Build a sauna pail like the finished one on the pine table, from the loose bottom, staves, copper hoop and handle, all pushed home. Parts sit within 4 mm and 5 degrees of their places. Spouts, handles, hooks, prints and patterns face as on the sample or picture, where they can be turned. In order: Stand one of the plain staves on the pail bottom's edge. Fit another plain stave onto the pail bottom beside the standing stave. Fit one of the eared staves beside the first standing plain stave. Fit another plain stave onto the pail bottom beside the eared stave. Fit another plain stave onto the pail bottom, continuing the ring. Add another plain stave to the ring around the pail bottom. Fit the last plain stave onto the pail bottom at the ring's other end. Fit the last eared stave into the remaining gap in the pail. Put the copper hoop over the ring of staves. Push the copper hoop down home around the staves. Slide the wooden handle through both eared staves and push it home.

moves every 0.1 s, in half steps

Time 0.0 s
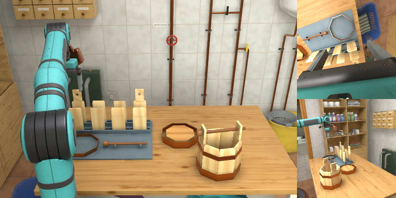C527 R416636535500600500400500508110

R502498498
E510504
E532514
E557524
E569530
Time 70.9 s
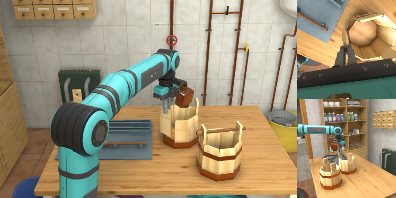C527 R518664537500600500571500570008

hold
hold
hold
R496498499
R494498500
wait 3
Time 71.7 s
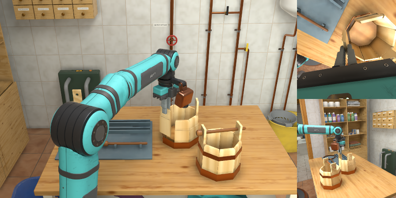C527 R518665537500600500571500570008

R508500494501500501500
R518504490501498501500
R523508489
R520512491
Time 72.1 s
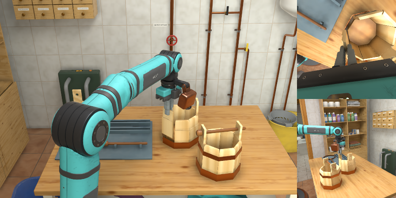C527 R521666536499600500570500571008

R511514494
R504518496
R500526497
R499534499
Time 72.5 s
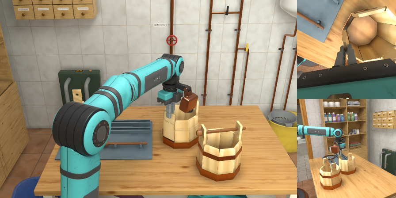C527 R522670536500600500570500571008

R499544499
R497546497
R497546497
R499542499
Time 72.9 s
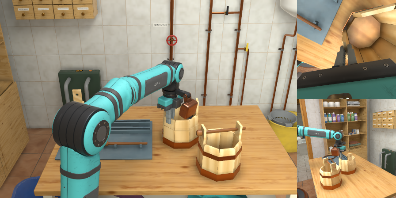C527 R522676536500600501570500571008

R499528499
hold
R501516501497500503500
R503502503496500504500
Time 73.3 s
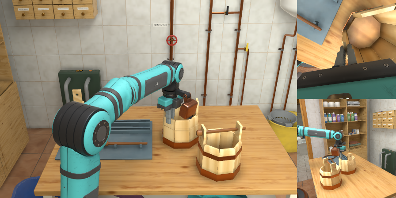C527 R522676536499600500570500571008

R503490503494500506500
R501482501496500504500
R500478500
hold
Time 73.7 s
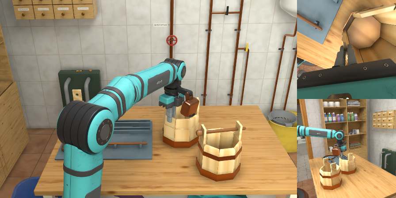C527 R523675536497600497570504571008

hold
R497494497
hold
R497496497
R496502496
R494508494501498499500
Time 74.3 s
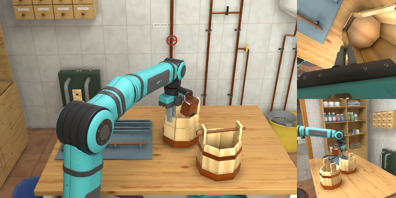C527 R523674536497600498570503571008

R494514494503498497500
R494512494504500496527
R496508496
hold
